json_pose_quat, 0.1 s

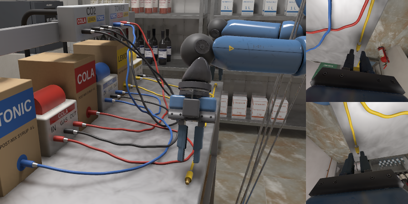R 279 -347 51, 0 -43 -91, 100 -1 0, 21. L 286 377 51, -1 42 -91, -100 -1 0, 21. Base. Camera 209 966 364, 24 -92 -31, -97 -25 0
{"right": {"position": [0.279, -0.347, 0.051], "rotation": [0.153, 0.692, 0.688, -0.155], "gripper": 0.021}, "left": {"position": [0.286, 0.377, 0.051], "rotation": [0.152, -0.694, 0.686, 0.156], "gripper": 0.021}, "base": [0.000, 0.000, 0.000]}

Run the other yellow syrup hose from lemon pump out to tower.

{"right": {"position": [0.281, -0.349, 0.030], "rotation": [0.154, 0.695, 0.686, -0.153]}, "left": {"position": [0.283, 0.377, 0.030], "rotation": [0.155, -0.690, 0.690, 0.153]}}
